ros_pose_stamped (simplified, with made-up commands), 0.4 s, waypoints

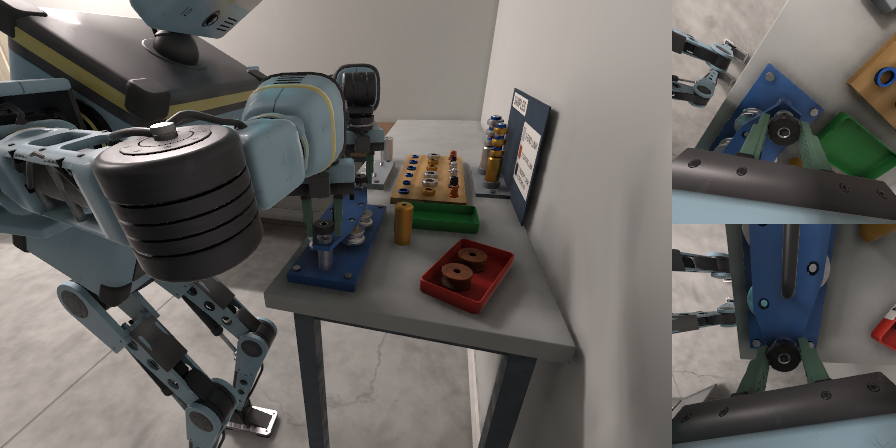R 389 -34 101, 0 1 -100, 96 26 0, 38. L 391 235 102, 0 0 -100, 91 42 0, 38. Base. Camera 569 -535 374, -27 85 -45, 96 28 -4
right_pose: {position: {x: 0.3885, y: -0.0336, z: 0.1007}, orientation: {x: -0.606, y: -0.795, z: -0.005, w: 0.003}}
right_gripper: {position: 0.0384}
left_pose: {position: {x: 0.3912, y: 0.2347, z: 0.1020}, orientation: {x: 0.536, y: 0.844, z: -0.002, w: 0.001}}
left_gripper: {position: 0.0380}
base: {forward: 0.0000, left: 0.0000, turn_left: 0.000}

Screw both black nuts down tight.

right_pose: {position: {x: 0.3885, y: -0.0359, z: 0.1012}, orientation: {x: -0.905, y: -0.426, z: -0.005, w: 0.006}}
right_gripper: {position: 0.0278}
left_pose: {position: {x: 0.3907, y: 0.2357, z: 0.1029}, orientation: {x: 0.865, y: 0.502, z: 0.001, w: 0.003}}
left_gripper: {position: 0.0283}
base: {forward: 0.0000, left: -0.0004, turn_left: 0.000}
